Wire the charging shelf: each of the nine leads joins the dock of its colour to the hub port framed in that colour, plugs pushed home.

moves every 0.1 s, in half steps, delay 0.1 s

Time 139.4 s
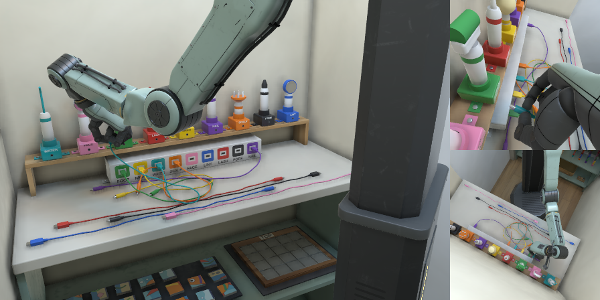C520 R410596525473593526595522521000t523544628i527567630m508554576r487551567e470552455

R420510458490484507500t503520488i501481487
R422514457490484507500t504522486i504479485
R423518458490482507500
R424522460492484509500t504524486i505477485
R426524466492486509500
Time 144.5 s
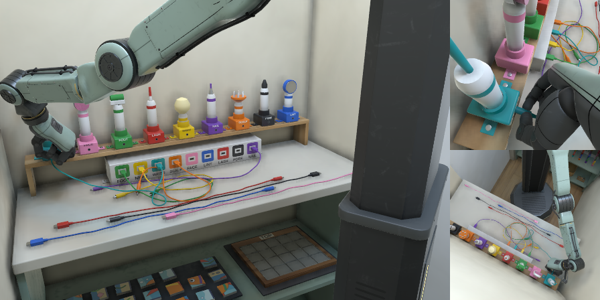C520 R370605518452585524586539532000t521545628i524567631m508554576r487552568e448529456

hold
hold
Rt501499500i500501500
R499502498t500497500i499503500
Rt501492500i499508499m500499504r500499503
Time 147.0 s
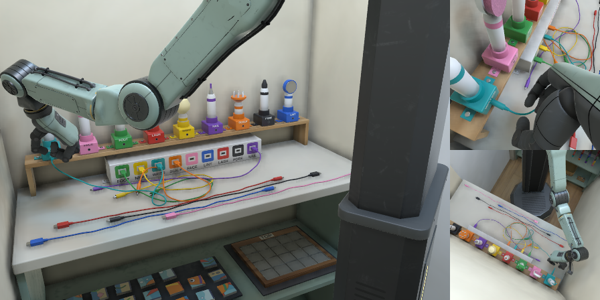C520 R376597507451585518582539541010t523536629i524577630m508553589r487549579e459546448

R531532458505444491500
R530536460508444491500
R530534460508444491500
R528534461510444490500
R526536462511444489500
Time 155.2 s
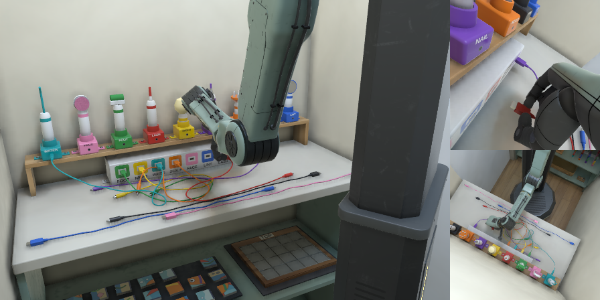C520 R500622555495599511591500542001t522542627i525571631m508554576r486552567e512569453

R492502532
R492500516
Rt503518492i504480487m500500499
R499498498t503514494i503483489m500501498r500501499
Rt502509496i502487492m500501497
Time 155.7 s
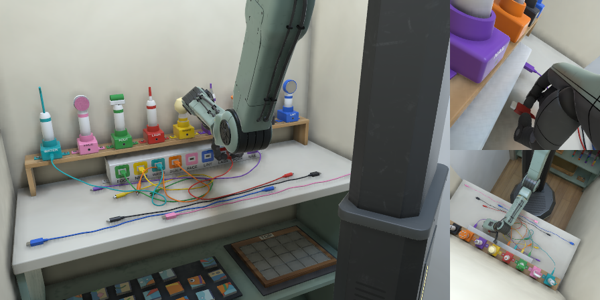C520 R500624561496599510592500539001t522542627i525571631m508554576r486552567e509566460

Rt502508497i501488493m500500499
Rm500499501
hold
R500500503501500502500i502489494r500499501
R496500505502498503500
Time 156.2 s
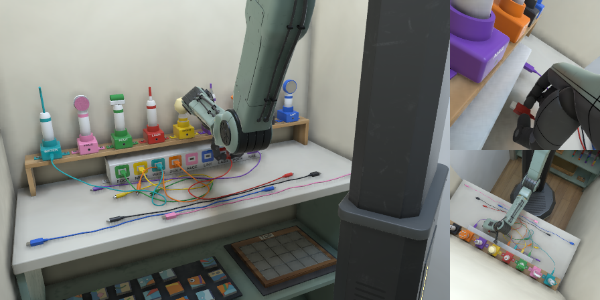C520 R500624561496599510592500540003t523540628i524571630m508554575r486553566e509566460

R495500509504498505500
R495500509504498505500
R496500508502498503500
R498500507
R498500507
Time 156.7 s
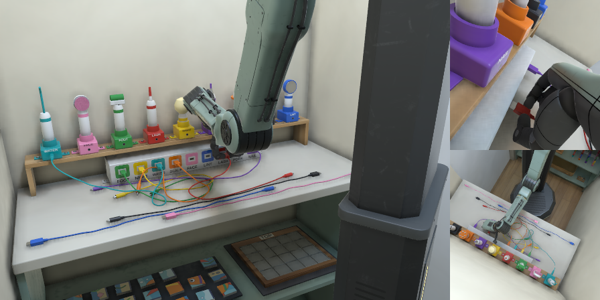C520 R498624564492599513591502541003t523540628i524571630m508554575r487552567e509566460

R499500506
R498498504
R495498504t502513494i503487492m500500501
Rt502515493i503485491
R496500505t503518492i504482489
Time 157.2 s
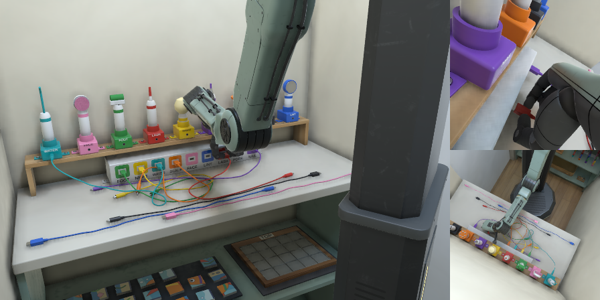C520 R498624565492599513591502541003t523540628i524571630m508554575r487552567e509565461

R498500507t503520490i504480487
R496500508t504522488i505479485
Rt504523488i505478485
hold
hold
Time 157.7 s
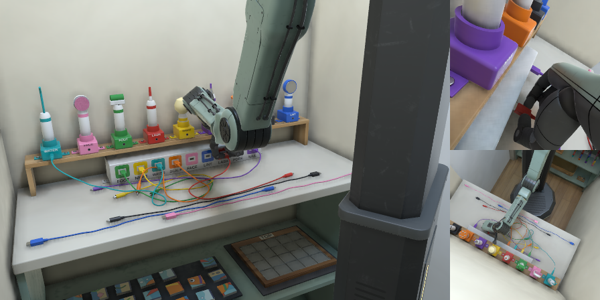C520 R498624565492599513591502541002t522541628i524571630m508554576r487552567e509565462

hold
hold
hold
hold
R496498508500500503500
R497498510496500508500
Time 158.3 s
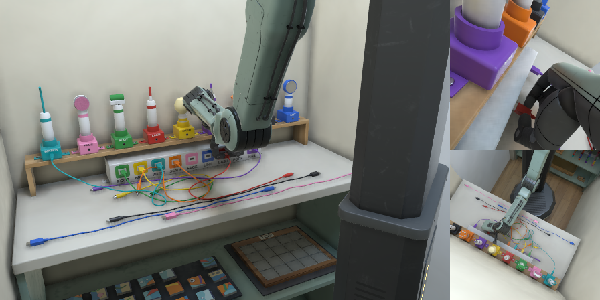C520 R498624565492599513591502541002t522541628i524571630m508554576r487552567e509565462

R499498511494500512500
hold
R495498509502498499500
R492498509507498487500
R488498507510500480500
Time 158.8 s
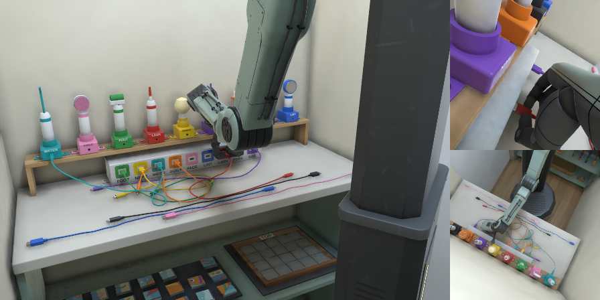C520 R498624565489599511591506541002t521542628i524571630m508554576r487552567e510565462

R489498509506500485500
R493496510500500497500
R496496511498500507500
R496498511496498511500
R494498512
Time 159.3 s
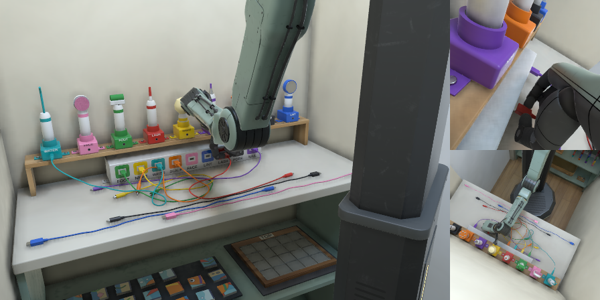C520 R498624565494599514591500541002t521542628i524571630m508554576r487552567e508565462

R494496512500500503500
hold
R493498510
hold
hold
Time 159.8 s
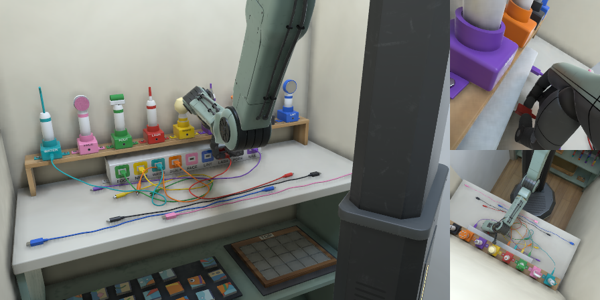C520 R498624565492599513591502541002t521542628i524571630m508554576r487552567e509565462

hold
hold
R493498510502498496500
R493498510504498492500
R490498510507500487500
R489498509509500483500
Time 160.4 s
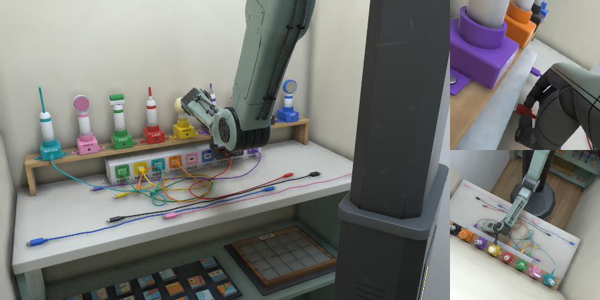C520 R498624565495599514591499541001t521542627i524571630m508554576r487552567e508565462

hold
R491498512500498503500t506521489i505477484
R494498512494498515500
R497498512490500523500
R498498514486500528500
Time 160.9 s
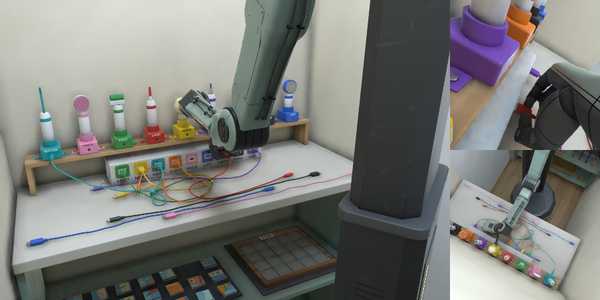C520 R498624565495599515591498541002t521542628i524571630m508554576r487552567e508565462

R498498514486498528500
hold
R493496513500500500500t507523487
R490496513506500488500
R489496511509500483500
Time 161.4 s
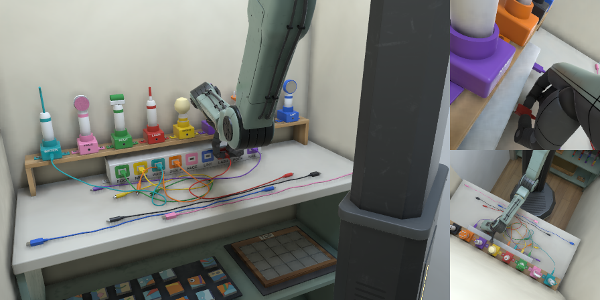C520 R498624565484598509591511541003t521541628i525571630m508554576r487552567e510564463

R489496511506500488500
hold
hold
hold
hold
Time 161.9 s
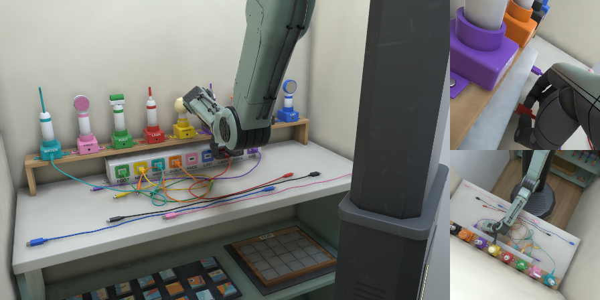C520 R498624565492599512591502541002t522541628i525571630m508554576r487552567e508565462

hold
R496498505
R500498500
R502498493
R504498489
R505498491
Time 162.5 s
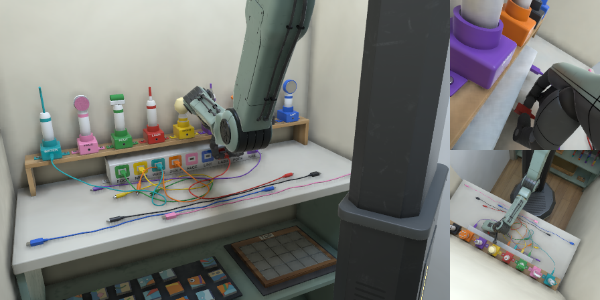C520 R498624564491599513591503541002t523541628i525570630m508554576r487552567e509565461

Rt504519491i504481487m500500499
Rt503515494i503484490m500501498r500501499
Rt502510496i502488493r500501498
R498500501500498500500t501509497i502490494r500501499
R498500501499494496500m500500501r500500501
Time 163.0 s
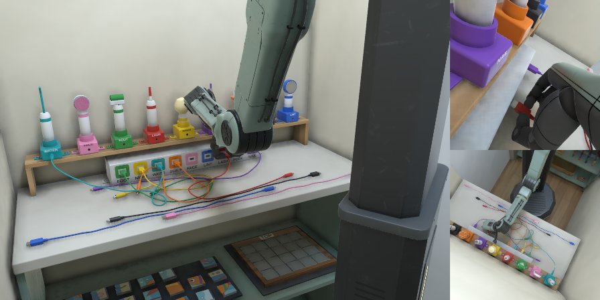C520 R498624563491599513591503541003t525540628i524570630m508555574r486552566e510566460

R500500500497488492500
R500500500497486492500
R501500502497486492500
R500500503
R498500504
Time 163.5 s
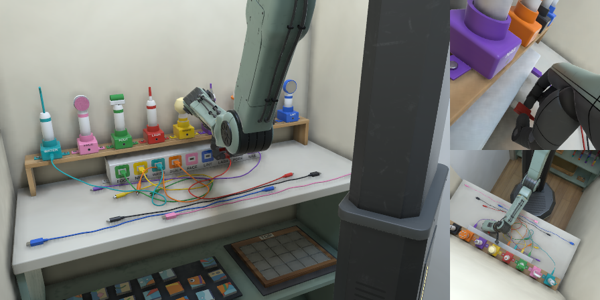C520 R499624564496600509586498551004t525540629i524571630m508555575r486552567e510566459

R499500506
R499498506
R497498502
R494500502t501512495i502489494m500499501
R495500504t502514493i503486492
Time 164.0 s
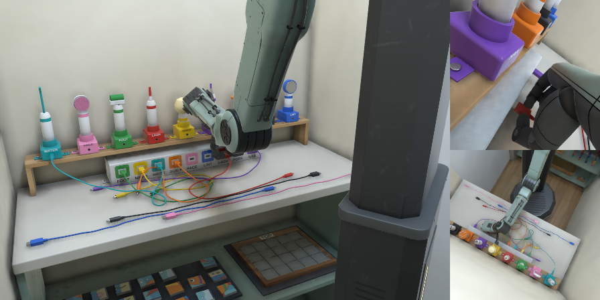C520 R498624564496600509586498551004t524540629i524571630m508555575r486552567e509565460

R498500507t502517492i503484491
R498500507t503519491i504482489
R498500507t503521489i504480487
Rt504523488i505478486
R496500505
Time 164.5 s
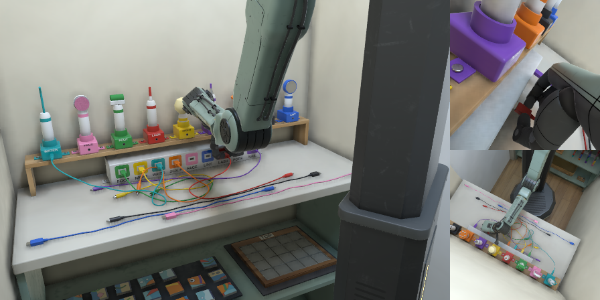C520 R498624565496600509586498551002t524541628i525571630m508554576r486552567e509565461

Ri505478485
hold
hold
hold
R496500505498498504500
R496500505496498508500
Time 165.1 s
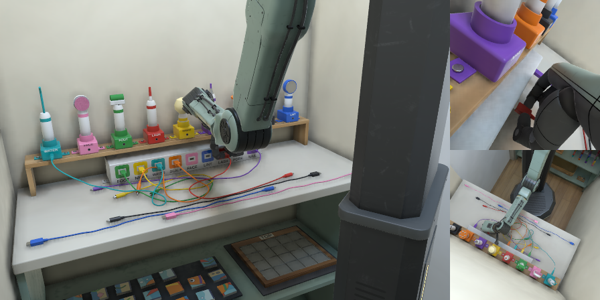C520 R498624565496599509586498551002t524541628i524571630m508554576r486552567e509565461

R498500507494500515500
R500500510492500519500
R497500510495500509500
R495498509500500497500
R493498508505500486500
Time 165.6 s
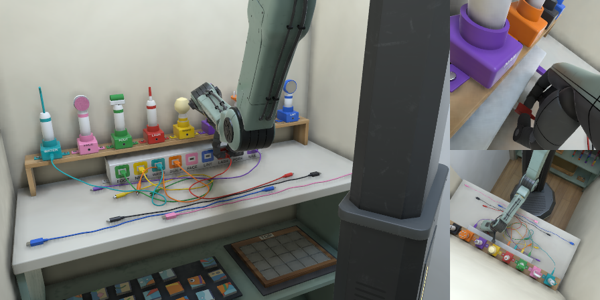C520 R498624565486599505585510551002t523541628i524571630m508554576r486552567e511565462

R490500507509500478500
R490502507514500472500
R489500506514498472500
R490498507
R495498509498500501500
